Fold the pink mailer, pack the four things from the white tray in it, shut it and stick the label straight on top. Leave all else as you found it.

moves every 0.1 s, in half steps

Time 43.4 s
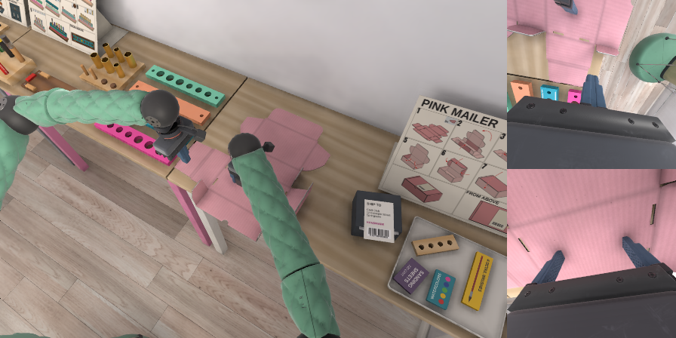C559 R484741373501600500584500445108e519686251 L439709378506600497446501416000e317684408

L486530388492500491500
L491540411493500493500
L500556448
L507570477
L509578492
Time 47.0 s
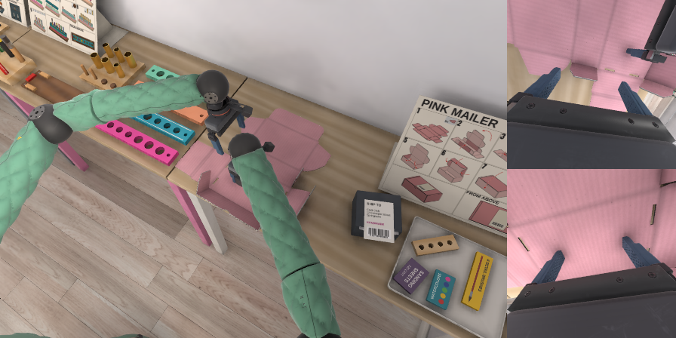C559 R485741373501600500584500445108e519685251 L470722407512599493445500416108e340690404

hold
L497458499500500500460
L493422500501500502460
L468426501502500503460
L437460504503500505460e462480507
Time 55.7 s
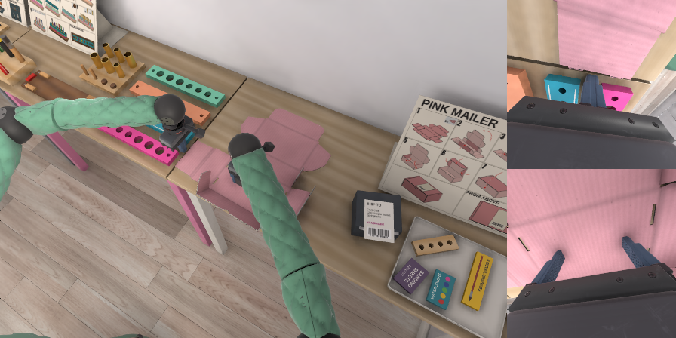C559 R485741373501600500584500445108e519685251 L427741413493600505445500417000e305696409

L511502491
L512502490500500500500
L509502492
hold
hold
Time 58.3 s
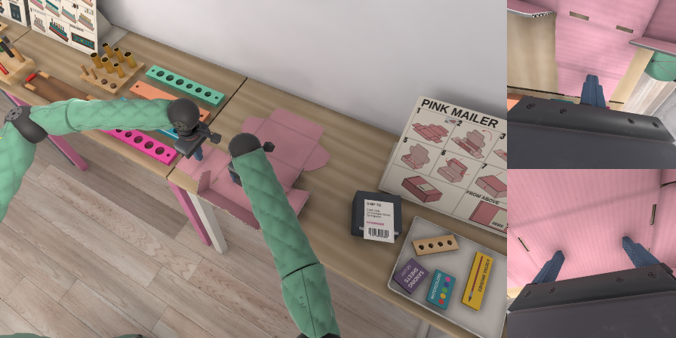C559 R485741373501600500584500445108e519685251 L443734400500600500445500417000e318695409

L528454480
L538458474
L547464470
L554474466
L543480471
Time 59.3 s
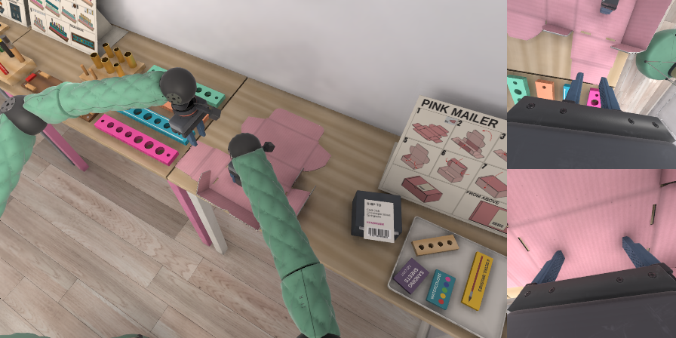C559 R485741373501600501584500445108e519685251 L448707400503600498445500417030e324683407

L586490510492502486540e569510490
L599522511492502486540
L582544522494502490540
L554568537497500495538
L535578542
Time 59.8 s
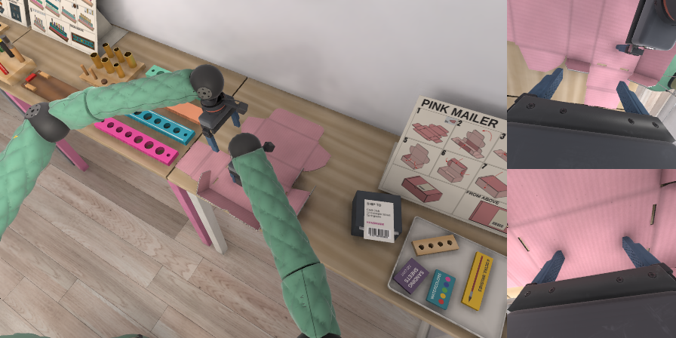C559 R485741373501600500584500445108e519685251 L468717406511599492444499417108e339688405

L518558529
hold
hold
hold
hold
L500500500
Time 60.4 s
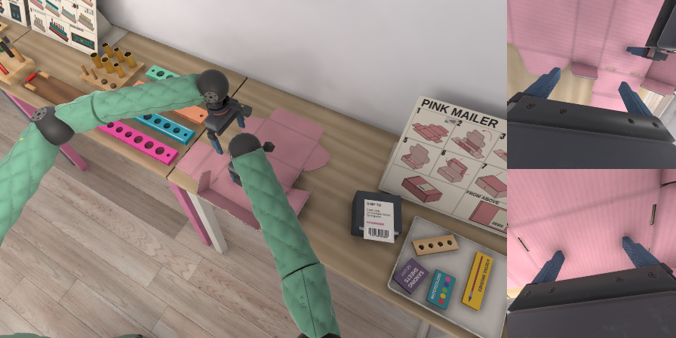C559 R485741373501600500584500445108e519685251 L470722408511599492444500417108e340692404

hold
hold
hold
R496528498 L461492513501500502460e475498506
R494528499 L419490525502500503460e433496514
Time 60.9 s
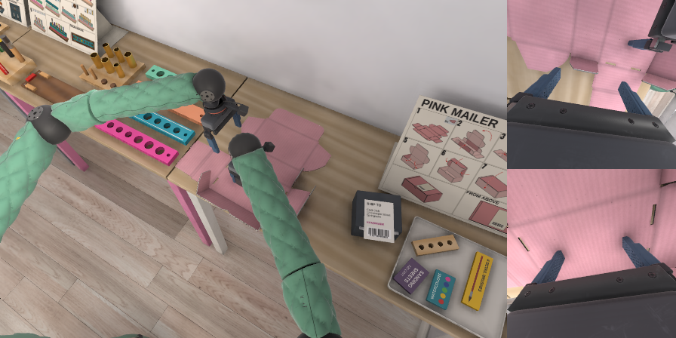C559 R485741373501600500584500445108e519685251 L465722410510599493444500417096e337691405

R489528502 L396502523504500507460e420502515
R488528503 L391520511507500512460
R486528504 L392528504510498515460
R488528503 L391530502511498517460
R491528501 L392530501509500518473
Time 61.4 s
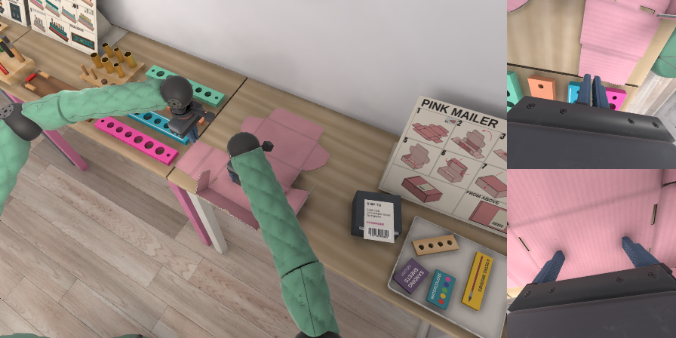C559 R484741373501600500584500445107e518685252 L436728413499600501444501417000e314692409

R496528498 L401528501509500518500e442502501
L438516499e467496500
Le493502500
L499498498
hold
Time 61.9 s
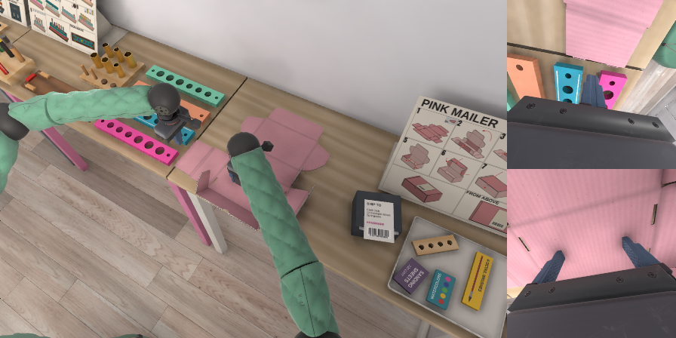C559 R484741373501600500584500445107e518685252 L425731414493600505445500417000e304692409

L499504498
R493528500 L497526499
R489528502 L495550503
R488528503 L498550501
R488528503 L501532497
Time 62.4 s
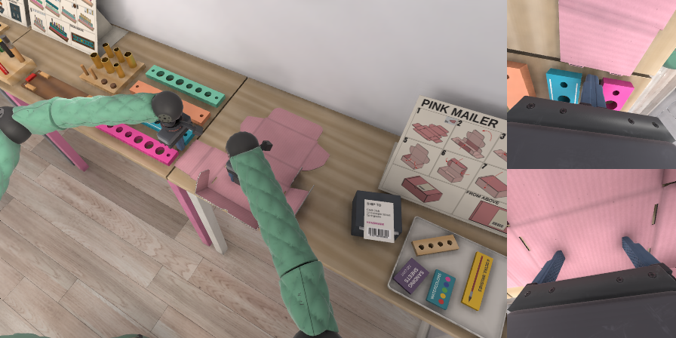C559 R483741374500600500584500445107e518685252 L425740414493600504445500417000e303696409

R494528499 L506516494
R498528497 L509504492
R500528496 L512502490
L514502489
hold
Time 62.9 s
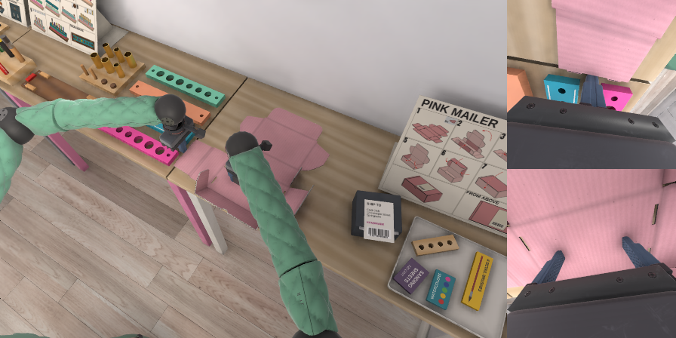C559 R483741374501600500584500445107e518685253 L427741412492600505445500417000e305697409

hold
hold
L508502495
L512502493
L514502492
hold
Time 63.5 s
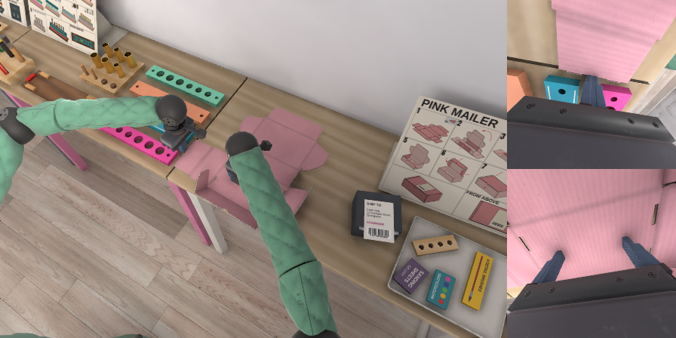C559 R483741374501600500584500445107e518686252 L427741412492600505445499417000e306697409

hold
L510502494
L508500495
L510490494
L512476493e512490500
L519456486
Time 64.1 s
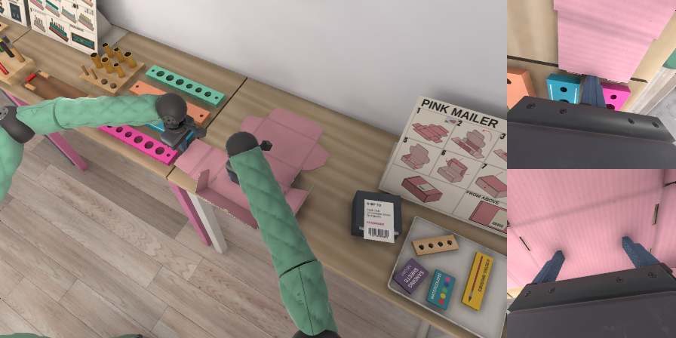C559 R483741374501600500584500445107e518685252 L427738412491599505445499417000e307695409

L528446480499502494500
L545444470494502487500
L559456458488500481500
L567478449484500475500
L557498452483500473500e514532500
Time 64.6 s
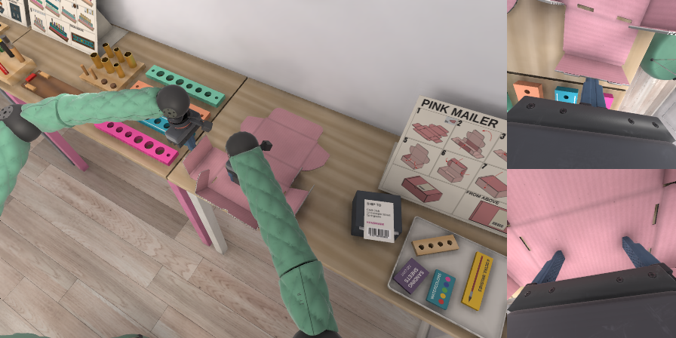C559 R483741374501600500584500445107e518685253 L440728403505600496444500417000e313693409

L529520470487500480500e498532501
L499540494496500493500e488528500
L485556507506500510500
L486552508514500522500
L499534498511500517500
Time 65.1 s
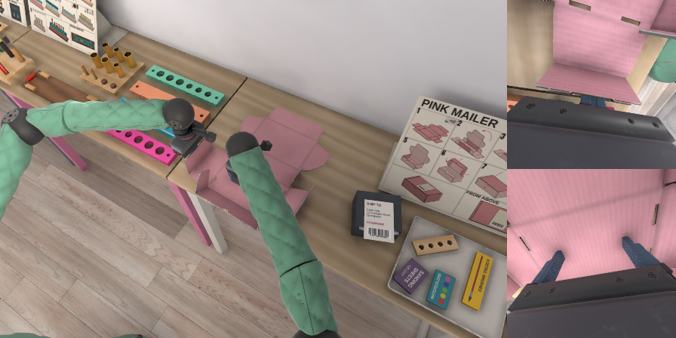C559 R483741374501600500584500445107e518685252 L439740402501600499444500417000e313698409

L507512493
L509492492
L507482493
L511472491
L516464488
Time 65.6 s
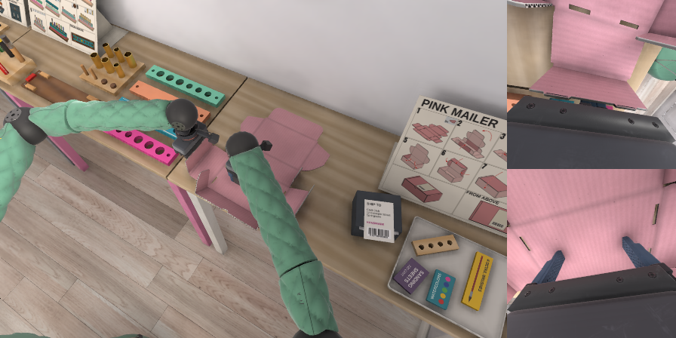C559 R483741374501600500584500445107e518685252 L441737402499600500445499417000e316697409

L526456481
L536454475
L548460467e555482494
L557468462e563482491
L557482462
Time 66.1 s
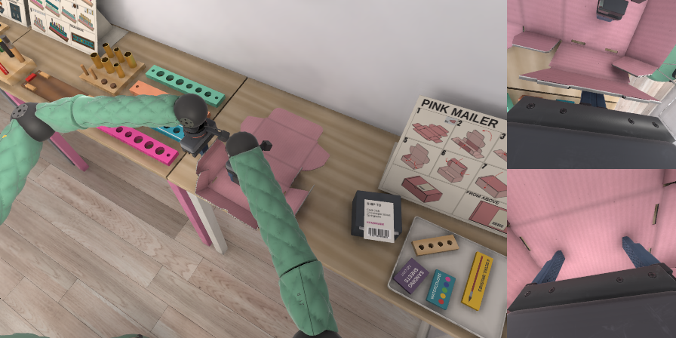C559 R483741374501600500584500445107e518685253 L451726395499600500444499417000e326691407

L545480470502500499500
L501446497
L454414529499500498530
L446408541498500497500
L470428535497500495500e479476501
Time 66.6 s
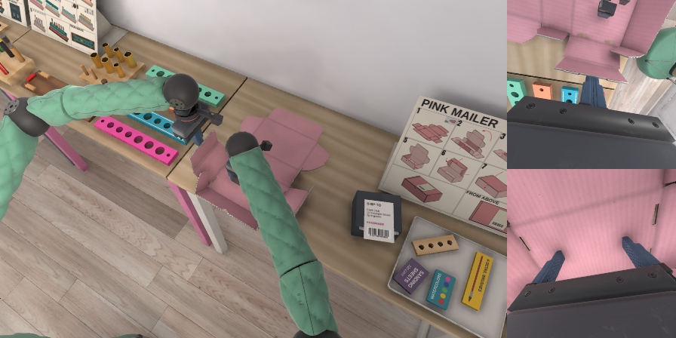C559 R483741374501600501584500445107e518686252 L447710398501600499444500417010e325685407

R501528494 L534458521494502490500e526492496
L586486510492502486540e569506490
L599522511492502486540
L580544523494500490540
R501528494 L554570537497500495538
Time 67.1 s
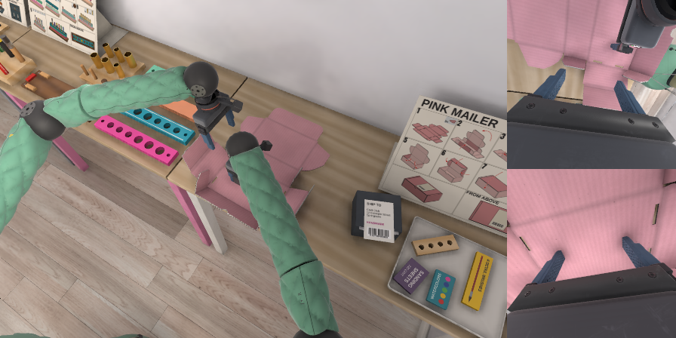C559 R483741374501600500584500445107e518685253 L466712404511599492443499418101e336686405

L537580540
L518558529
hold
L501498497
hold
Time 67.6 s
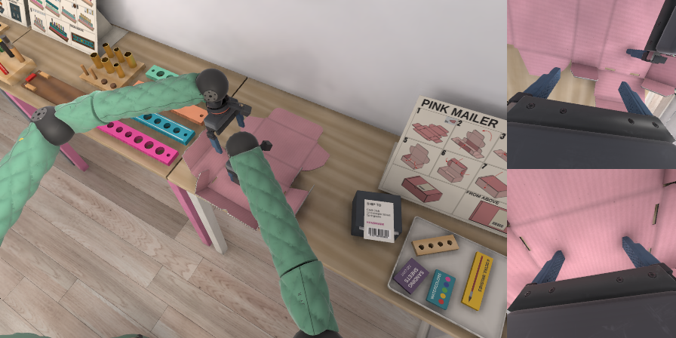C559 R483741374501600500584500445107e518685252 L470722409511599492443500418108e340692404

L501502497e508502497
L499520498e502510499
L498538497
L499550494
L499548494
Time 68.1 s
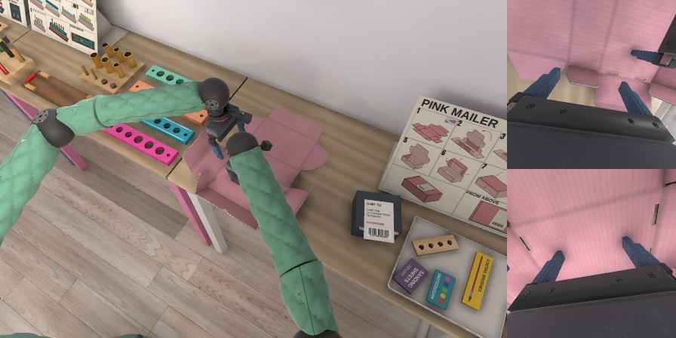C559 R483741374501600501584500445107e518685252 L469731408511599492443500418108e339695405

L492530486
L485506476
L486488478498500501500
L490480480495500503500
L488472477493502504500
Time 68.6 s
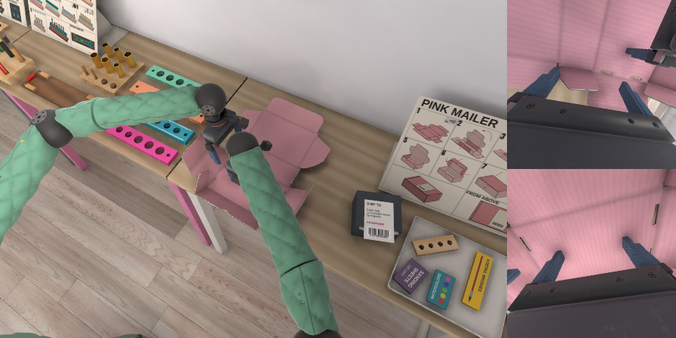C559 R483741374500600500584500445108e518685252 L467731404511599491444499417110e336697405

Re494516513 L485464469492504505500e508488497
L480464461490506506500
L477468453489508509500
L474476448489510509500
L473486446486510508500
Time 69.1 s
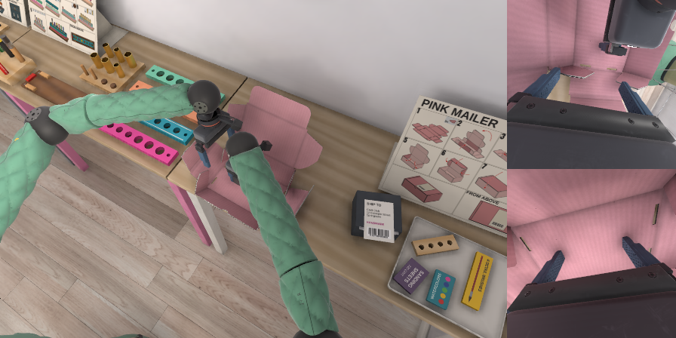C559 R483741374501600500584500445108e518685252 L461722394505599484439490421109e335693406

L473498449485506510500
L476506454489502509500e500514500
L477512460497502502500e492510503
Re495520515 L480516468505500497483
L492512486508496495500
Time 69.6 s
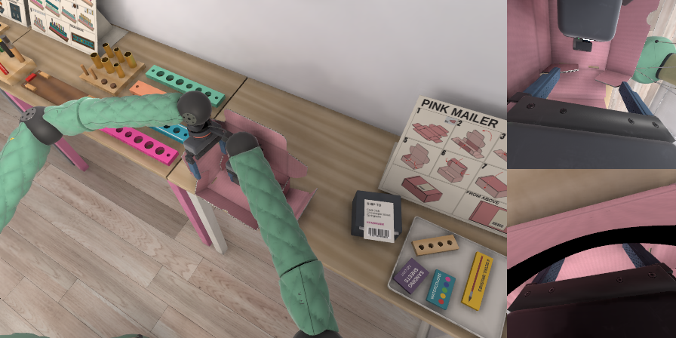C559 R483741374501600500584500445108e518685252 L455723385505599484439491422101e330694407

L506508510510492494500
L515510524510490494500
L515510524510490494500e500502500
L515512512508492495500e506500499
L513512499
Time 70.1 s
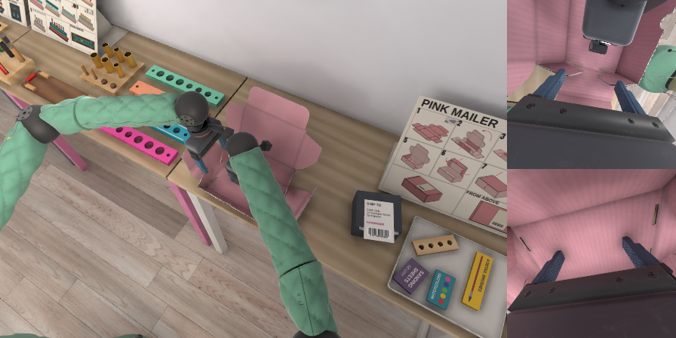C559 R483741374501600501584500445108e518686253 L458722390512599493444500417091e329693407

L514512492
R501522494495500496483 L515512490500500500500
R501484494
R501442494e491468513
R501400497500500496500e491450508
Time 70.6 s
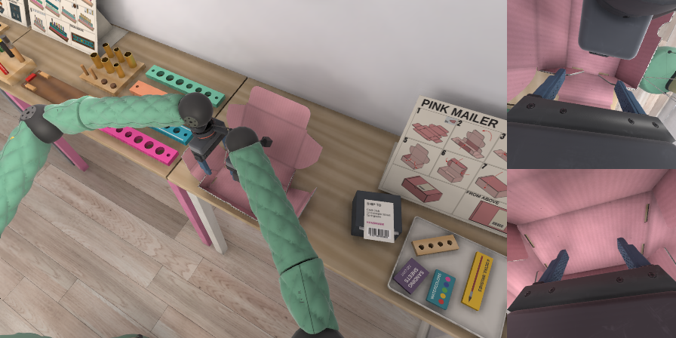C559 R483733374502600499584498445091e518683253 L461722389512599493444501417092e331692406

R500388496501500497470e489448509
R505400490 L498512497
R518412487500500500500
R540442473502502503500
R562464459e520500457
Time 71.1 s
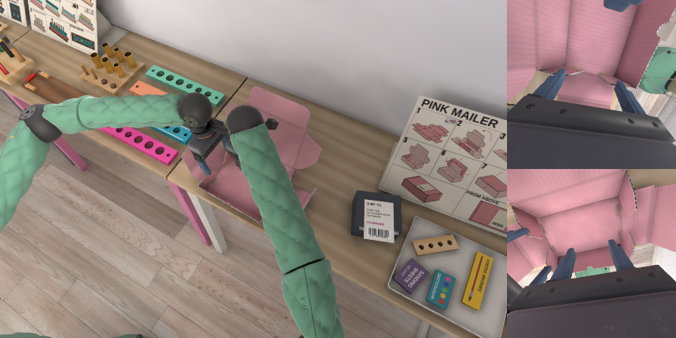C559 R489711369501600500583499445061e518672249 L461722388512599492444500417092e331692407

R577480449503500505500e526508444
R581486445503500505500e527514441
R586488441503502505500e526516439
R584488445503502505490e522516444
R585492447503500505500e519518448
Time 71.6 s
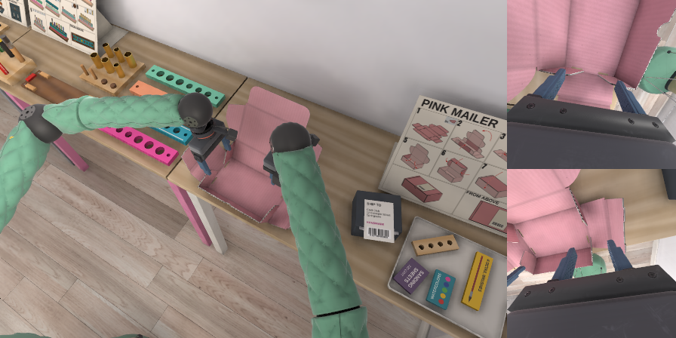C559 R512708354496600503583505444050e525674230 L461722388512599492444500417092e331692407

R584496450503500505500e517520452
R583504452504500507500e515522455
R586512456504500507500
R587520457503500505500
R576526464504500507500
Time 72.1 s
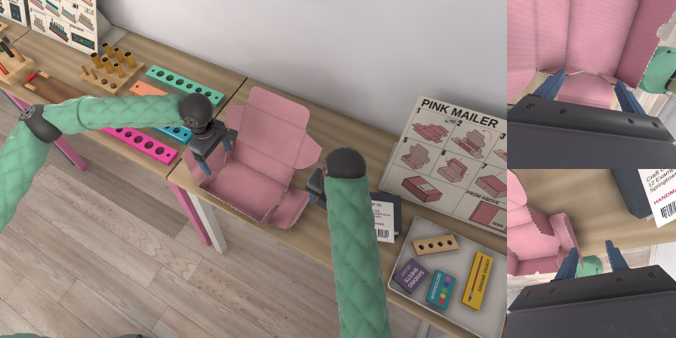C559 R535711341490599507582512445051e529679214 L461722388512599492444500417092e331692407

R550542474506500510500
R515562486507500512500e507544481
R486580497508500514500e506550487
R471582502510500515500e504550488
R478552502506500510500e502538499
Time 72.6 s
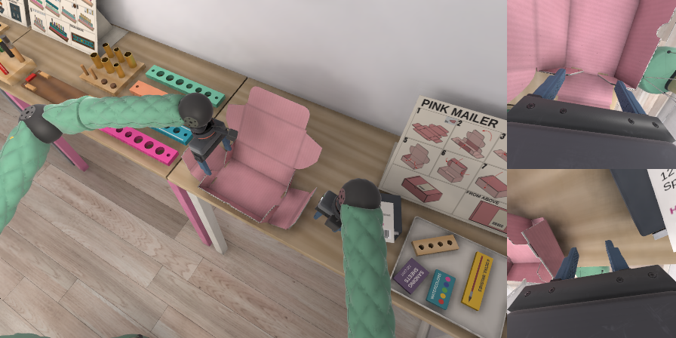C559 R536730338478596515580526446051e531690206 L461722388512599492444500417092e331692407

R491514501
hold
hold
R473502517508500514500
R449506535517500527500
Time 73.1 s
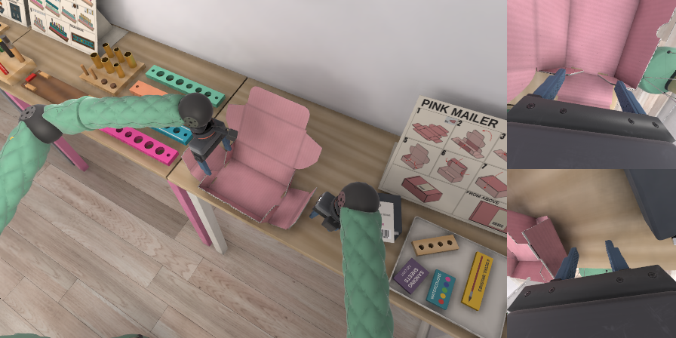C559 R532732341471594519578535448051e531693206 L461722388512599492444500417092e331692407

R442500539522498536500
R444486535527500540500e499550506
R448480537531502542500e499552503 Le510516501
R451480542532504536497e497554502 L497512499500500500494
R455476545527510521500e497540507
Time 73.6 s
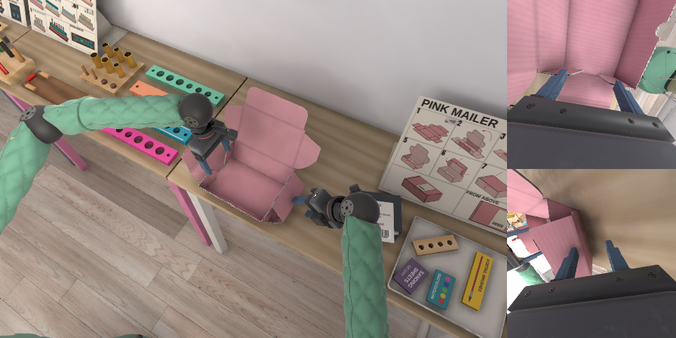C559 R519728352444571543560570461047e531705205 L461722388512599492444500417086e331693407

R458468545521518499496e499508506 L498514501500500500476
R454468540512522474500e500474512 L497518499
R451474535506524456500e500450519 L497516499501500502475
R452486533505524447500 L497520499
R457500529504524443496 L497516499500500500482
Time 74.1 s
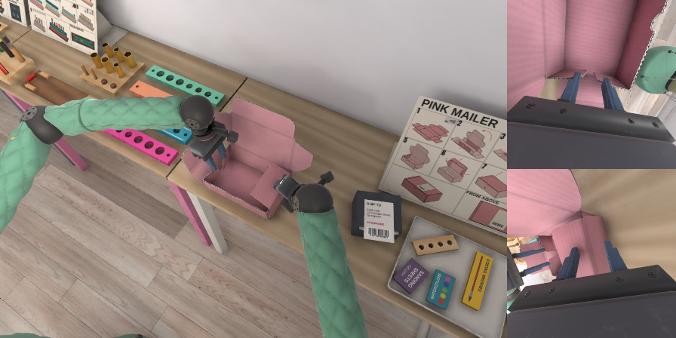C559 R508723363479579557571552453042e531696206 L461725388511599492444500417030e331693407

R471510521506520442500 L497516499
R482516513504514443496 L500514500500500500490
R494518506502510454500
R498514501499506465500 L499510498
R500512500499504472500
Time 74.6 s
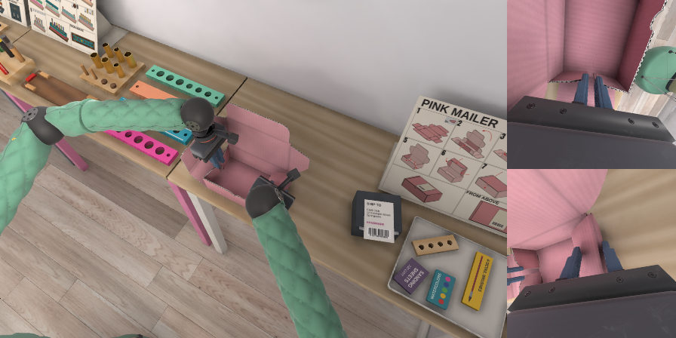C559 R505727365519579559582520446039e530688211 L461726388511599492444500417013e331694407

R500510500497502473488e496492524 L499512498
R502512499493502474500e495488527
R502514499490502476500e495490529 L497510499
R502514499488500477500e492492536 L497510499500500500500
R503510498489500479500e492494533
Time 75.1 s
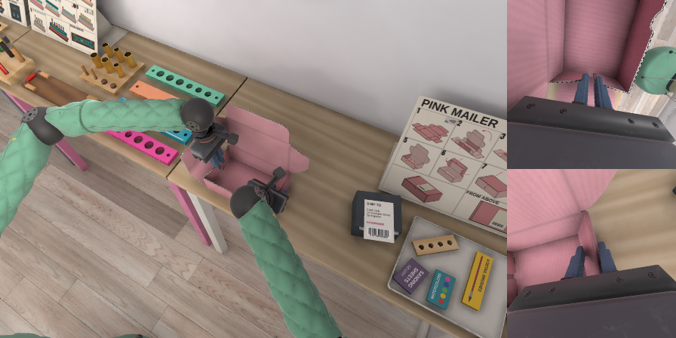C559 R506730365537576553584498445027e529684217 L461727388512599493444500417012e331695407

R502506496493502488500e494498525
hold
R501502497497500499500
hold
hold
R508508502495496492496
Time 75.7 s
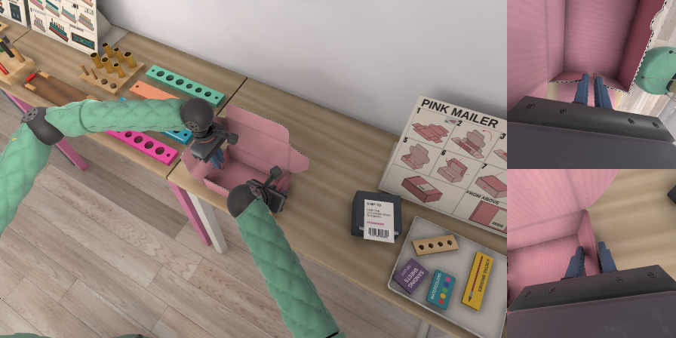C559 R506731365540576551583493445027e529683219 L461727388512599493444500417012e331695407

R515514505490492485491
R517518501489494483500
R497498499501502502500 L500500500500500500500
hold
R497494499501502502497
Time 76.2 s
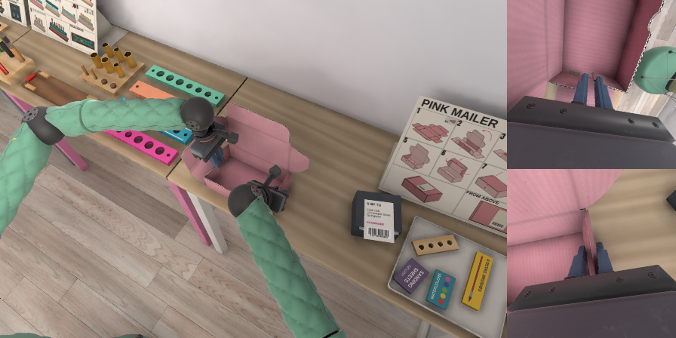C559 R507732365541576551585489448019e529683219 L461726388511599492444500417013e331694407

hold
hold
R502502503500500496505
R508506505497498492491
R512510500493500488497
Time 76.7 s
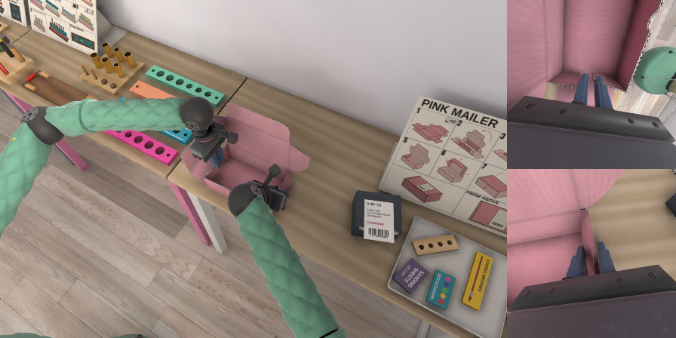C559 R508732366543575550585485449022e528683220 L461726388512599493444500417013e331694407

R512514497492502486500
R508522497495502489500
R508532497e498514515
R506538499e498516515
R503534501497502499508
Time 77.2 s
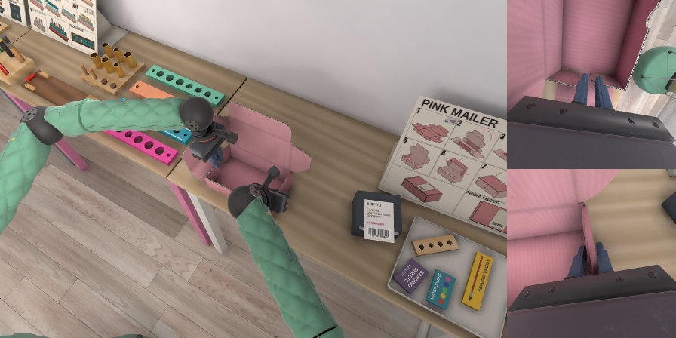C559 R509735365546575547584480450020e528683221 L461726388512599492444500417013e331694407

R501534502
R501536502
hold
R502532503
hold
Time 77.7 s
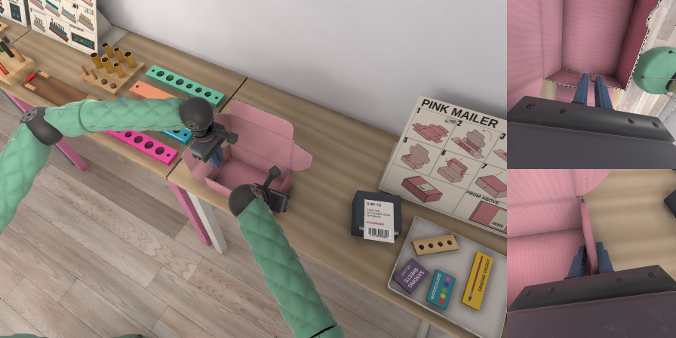C559 R509737365545577545584480450020e528683222 L461726388512599492444500417013e331695407

hold
hold
hold
hold
hold
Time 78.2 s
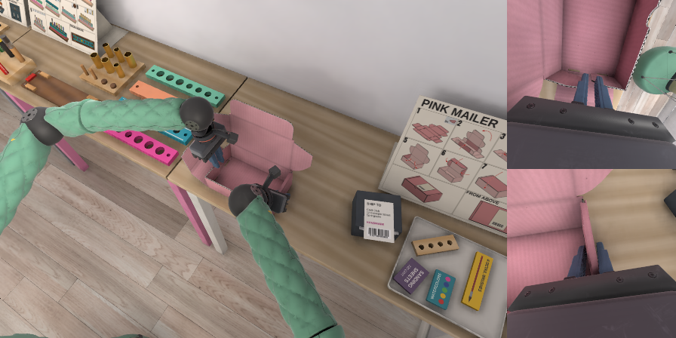C559 R509737365546577545584480450020e528683222 L461726388512599492444500417013e331695407

L498492501500500500517
L496482505500500500527
L489482512502494499500
L483490515502490499500
L486504511499492498500
